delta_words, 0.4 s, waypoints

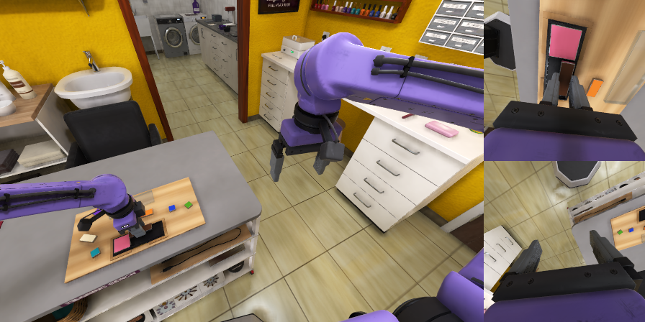R 123 302 278, 0 100 0, -98 0 -20, 94. L -335 583 276, 0 100 0, -44 0 90, 23. Base. Camera 626, 0 70 71, 100 0 0

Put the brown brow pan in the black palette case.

R right 0 L down 8 close 6 B500500500
